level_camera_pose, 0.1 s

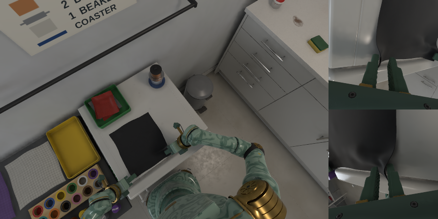R 27 915 69, -51 82 -26, 68 57 47, 15. L -153 911 -59, 43 81 40, 67 -58 47, 17. Base. Camera 1795, 0 95 31, 100 0 0
R507729267449582474568557547015 L462728235543581540567442547017 B500500500

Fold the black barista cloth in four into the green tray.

R510726270451584475569555548018 L458725233541583539568444548017
